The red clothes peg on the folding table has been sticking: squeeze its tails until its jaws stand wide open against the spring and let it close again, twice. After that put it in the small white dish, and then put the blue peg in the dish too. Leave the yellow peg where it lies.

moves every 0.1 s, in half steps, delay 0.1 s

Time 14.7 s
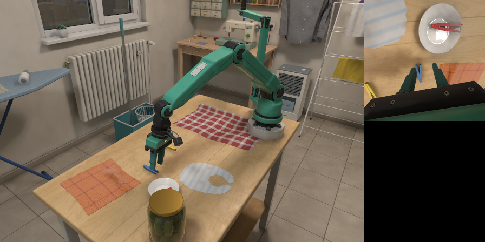C529 R473657446487599491451486414040

R498516520
R499508510501508497500
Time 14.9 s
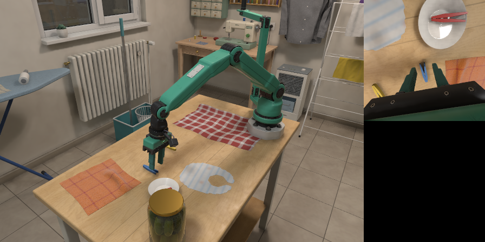C529 R473659448491599494443490419040

hold
hold
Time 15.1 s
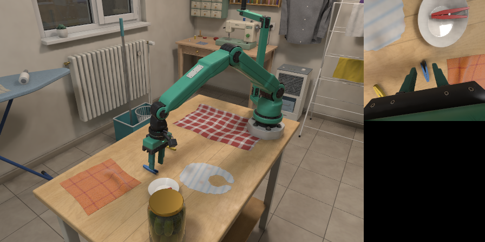C529 R473659449491599494441490420040

hold
R500512500500498500491
R498524501500496500500
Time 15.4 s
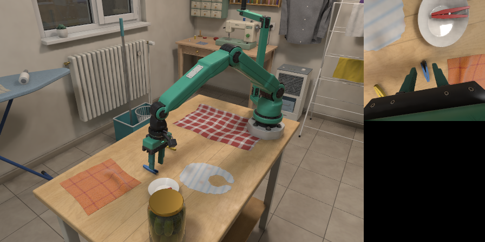C529 R473659449491599495441491420040

R498536501
R498538501
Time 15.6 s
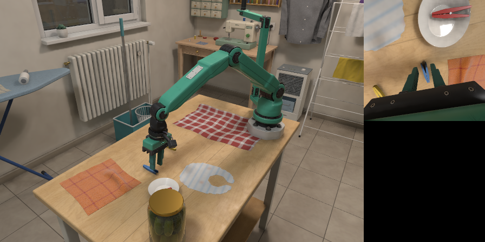C529 R473661449491599495442491419031

R500532500
R500524500
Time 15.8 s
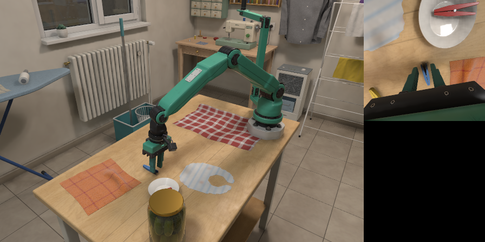C529 R473664449492599495442491419031

hold
hold
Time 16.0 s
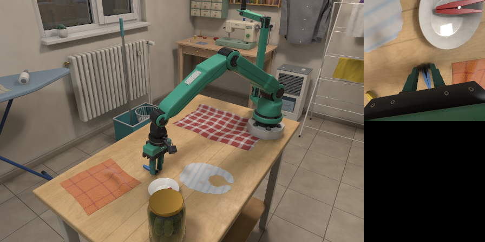C529 R473667449492599495442491419031

hold
R500500500500500500483
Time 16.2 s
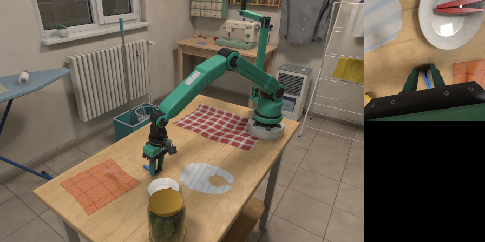C529 R473667449491599495442491419031

hold
hold
